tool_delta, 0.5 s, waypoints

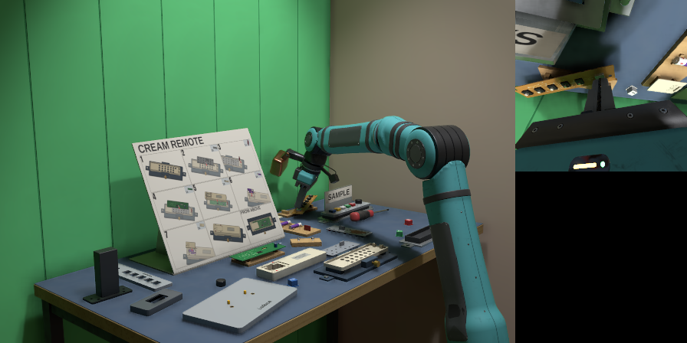R 128 470 1957, -29 94 19, -33 9 -94, 3. Camera 514, 0 18 98, 100 1 0

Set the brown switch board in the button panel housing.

R512498398521506560497
